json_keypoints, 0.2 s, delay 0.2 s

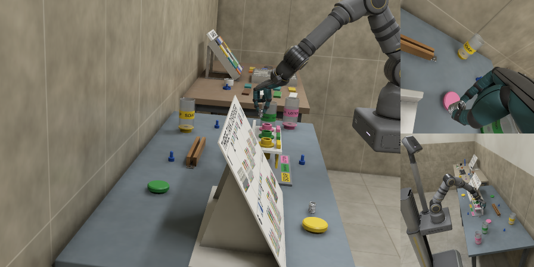R 529 55 145, 1 0 -100, 75 -66 1, 7, tips 13 24 105, 13 50 105, 5 37 56. Base. Camera 683 1686 539, 3 -96 -29, -100 -5 6
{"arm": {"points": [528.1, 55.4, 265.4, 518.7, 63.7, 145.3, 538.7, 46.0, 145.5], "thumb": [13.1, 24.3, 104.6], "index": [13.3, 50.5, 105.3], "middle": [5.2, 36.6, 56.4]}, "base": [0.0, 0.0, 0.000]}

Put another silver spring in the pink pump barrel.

{"arm": {"points": [513.5, 145.8, 280.1, 505.0, 150.5, 160.1, 523.0, 141.6, 160.2], "thumb": [13.7, 30.4, 103.1], "index": [14.2, 44.4, 103.7], "middle": [5.1, 36.5, 56.2]}}
